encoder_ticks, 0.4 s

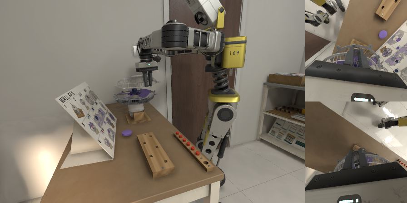R joints 88 6 -84 79 87 -95 -6, 453 36 235, 1 0 -100, -98 19 -1, 16. L joints 94 66 -91 120 94 -91 12, 376 261 236, 0 -2 -100, 67 75 -1, 16. Torso joints 471. Base. Camera 101 1026 371, 30 -91 -28, -95 -30 -6
3054,2111,1090,2942,3037,964,1978,16,3119,2795,1014,3410,3112,1013,2188,16,471,0,0,2048

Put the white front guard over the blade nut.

3030,2058,1079,2930,3014,977,2166,0,3086,2803,1009,3293,3079,1034,1907,0,471,0,0,2048
